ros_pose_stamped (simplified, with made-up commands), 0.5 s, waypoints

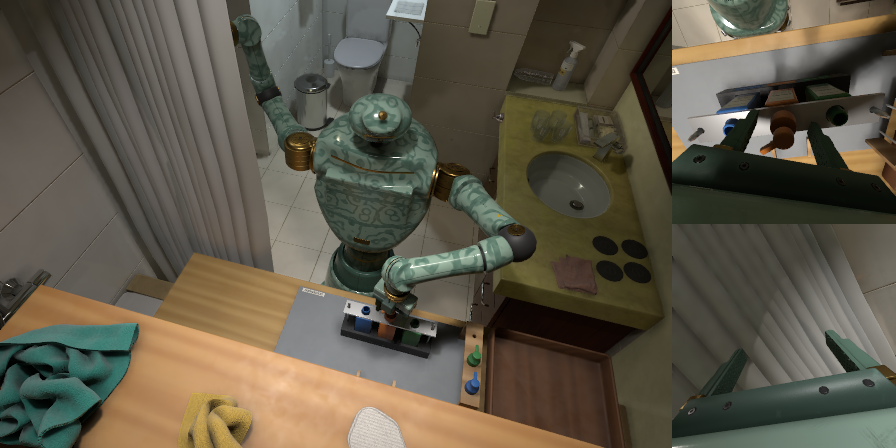R 108 -548 674, 87 -48 14, -40 -85 -35, 110. L 457 156 157, 0 1 -100, 35 94 1, 69. Base. Camera 1043 144 1213, -62 -17 -76, -28 96 2
right_pose: {position: {x: 0.1082, y: -0.5483, z: 0.6742}, orientation: {x: 0.594, y: -0.273, z: 0.755, w: 0.053}}
right_gripper: {position: 0.1100}
left_pose: {position: {x: 0.4572, y: 0.1559, z: 0.1572}, orientation: {x: 0.177, y: 0.984, z: 0.004, w: 0.000}}
left_gripper: {position: 0.0694}
base: {forward: 0.0000, left: 0.0000, turn_left: 0.000}

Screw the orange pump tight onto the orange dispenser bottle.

right_pose: {position: {x: 0.1081, y: -0.5481, z: 0.6741}, orientation: {x: 0.594, y: -0.273, z: 0.755, w: 0.053}}
left_pose: {position: {x: 0.4568, y: 0.1554, z: 0.1602}, orientation: {x: -0.308, y: 0.951, z: 0.000, w: -0.001}}
